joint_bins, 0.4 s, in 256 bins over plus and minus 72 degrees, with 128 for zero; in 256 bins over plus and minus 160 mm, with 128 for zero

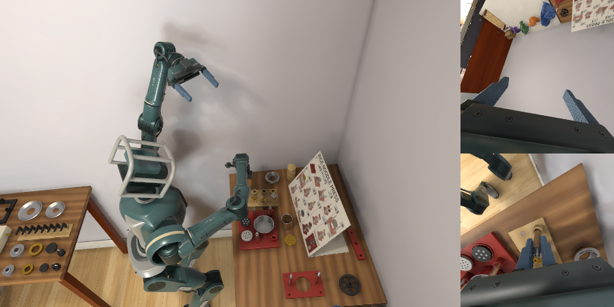R joints 92 -7 -100 61 -84 82 -77, 486 98 875, 1 0 -100, 57 82 0, 15. L joints 165 -12 128 24 113 106 155, 346 19 1596, 33 -86 -39, 91 40 -10, 110. Torso joints 341. Base. Camera 174 -845 2212, 18 65 -73, 92 -37 -10

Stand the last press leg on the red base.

138 146 134 147 133 136 128 0 128 128 128 128 128 128 128 255 128 128 128 128
